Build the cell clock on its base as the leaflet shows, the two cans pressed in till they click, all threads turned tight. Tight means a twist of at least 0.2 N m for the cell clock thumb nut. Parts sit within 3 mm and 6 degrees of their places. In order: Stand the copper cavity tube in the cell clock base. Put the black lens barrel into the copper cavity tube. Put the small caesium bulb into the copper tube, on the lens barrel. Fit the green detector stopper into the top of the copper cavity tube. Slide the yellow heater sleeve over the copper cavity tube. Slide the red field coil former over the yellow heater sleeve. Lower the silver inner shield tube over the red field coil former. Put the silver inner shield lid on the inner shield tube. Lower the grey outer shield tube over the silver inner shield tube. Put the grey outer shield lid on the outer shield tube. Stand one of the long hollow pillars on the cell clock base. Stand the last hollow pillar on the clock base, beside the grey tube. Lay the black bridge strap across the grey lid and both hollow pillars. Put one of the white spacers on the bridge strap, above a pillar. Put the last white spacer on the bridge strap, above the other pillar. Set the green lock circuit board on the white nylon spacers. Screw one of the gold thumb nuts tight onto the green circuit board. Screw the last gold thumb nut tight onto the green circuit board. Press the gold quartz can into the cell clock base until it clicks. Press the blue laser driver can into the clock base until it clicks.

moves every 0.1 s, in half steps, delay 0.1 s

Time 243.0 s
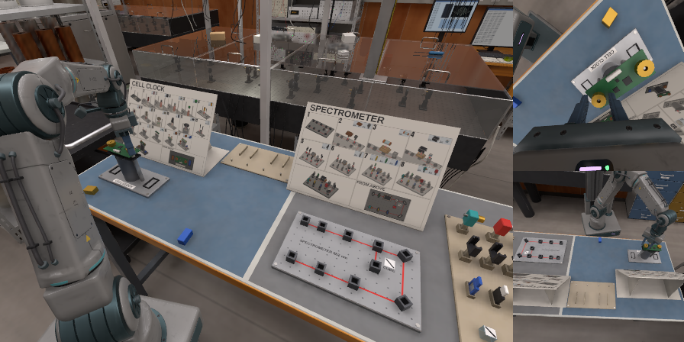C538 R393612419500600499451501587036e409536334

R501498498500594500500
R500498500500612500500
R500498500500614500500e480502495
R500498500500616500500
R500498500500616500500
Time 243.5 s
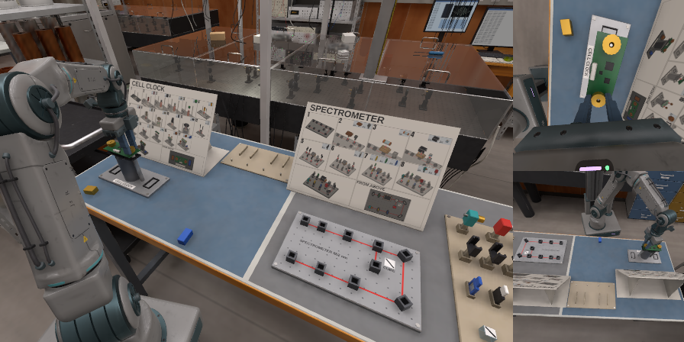C538 R393612419500600500535501594024e405537333

R500498500500616500500
R500498500498614499500
R500498500498616499500
R500498500498616499500e474506499
R500498500500616500500
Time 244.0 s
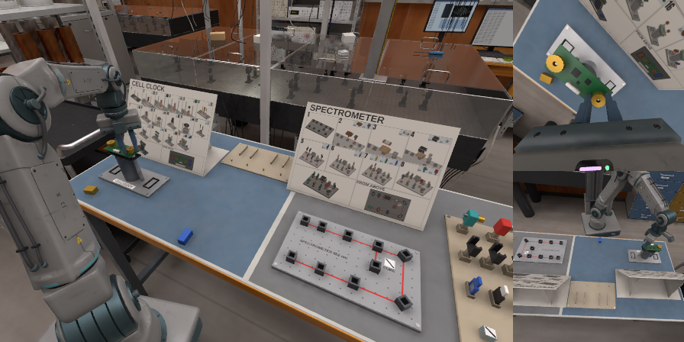C538 R393612419500600500598500519024e401538333

R502498501498614499500
R502498501498616499500
R502498501498616499500
R502498501500616500500e470508499
R502500501498614499500
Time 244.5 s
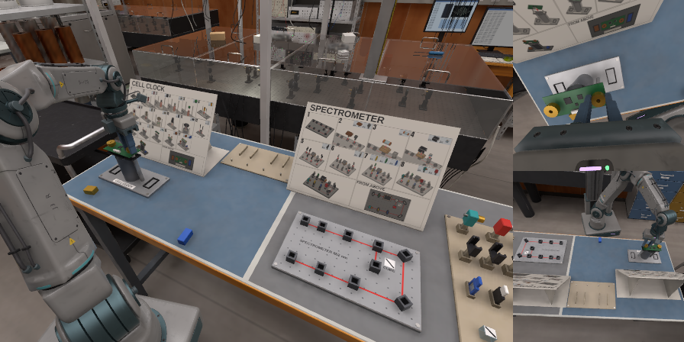C538 R392612419499600500575500434024e396539332

R502500501498616499500
R502500501498614499500
R503500499498602499500
R503500499498586499500
R503500499498568499500
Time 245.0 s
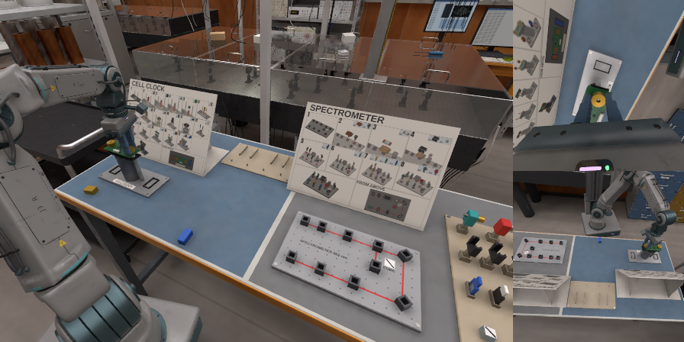C538 R392612419499600500487500401024e389541332

R503500499496552498500e476514504
R503500499498536499500
R503500499498526499500
hold
hold
